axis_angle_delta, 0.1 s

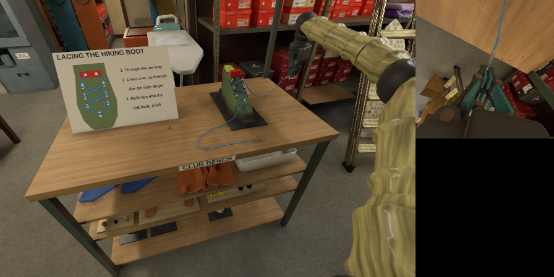R 878 -786 106, 18 -20 -96, 98 16 15, 2. Camera 130 -39 472, 72 -27 -64, -36 -93 -1

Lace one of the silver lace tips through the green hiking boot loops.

position: -0.2 2.6 -4.3; rotation: -0.08 0.99 -0.09 5.3; gripper: 0.0
